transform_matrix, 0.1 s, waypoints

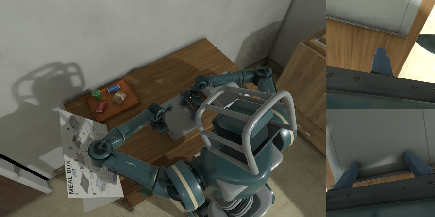R 444 -76 15, 0 38 -92, 100 0 0, 100. L 382 133 59, 0 -3 -100, -100 -2 0, 0. Base. Camera -115 317 1075, 51 -22 -83, -50 -86 -8
right matrix: 0.002 1.000 0.002 0.444 0.924 -0.002 0.382 -0.076 0.382 0.002 -0.924 0.015; gripper: 0.100
left matrix: 0.017 -1.000 0.003 0.382 -1.000 -0.017 -0.025 0.133 0.026 -0.002 -1.000 0.059; gripper: 0.000
base: 0.000 0.000 0.000

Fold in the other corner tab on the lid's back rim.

right matrix: 0.004 1.000 0.005 0.444 0.927 -0.005 0.375 -0.077 0.375 0.004 -0.927 0.007
left matrix: 0.018 -1.000 -0.004 0.352 -1.000 -0.018 0.014 0.126 -0.014 0.004 -1.000 0.054
